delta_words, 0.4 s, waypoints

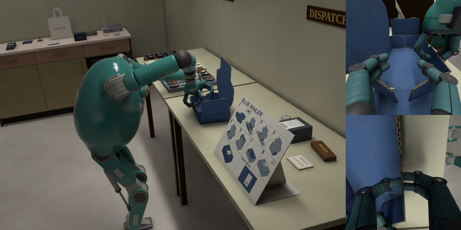R 49 835 1939, 3 100 0, -99 3 -12, 0, tips 0 -11 129, 12 4 130, -12 4 130. L 128 793 2017, 17 21 -96, -98 9 -15, 60, tips 0 40 145, 12 -39 147, -12 -37 147. Base. Camera 879, -4 41 91, 100 9 0

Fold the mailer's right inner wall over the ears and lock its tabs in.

R right 1 down 4 near 1 tipaway 0t500518487i500487493m500488493 L right 1 down 9 near 2 tipleft 1 open 1t500501500i500500500m500499499 B500500501
